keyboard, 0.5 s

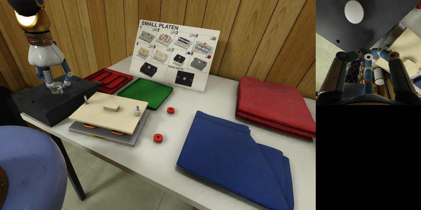R -315 297 463, 0 100 1, 97 0 -23, 16, tips 0 -15 146, 14 7 146, -14 8 146. Camera 416, 4 60 80, 100 -7 0

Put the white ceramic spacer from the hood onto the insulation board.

> d71 r23 s1 x15 thumb 0 2 -1 index -2 -1 -1 middle 2 -1 -1
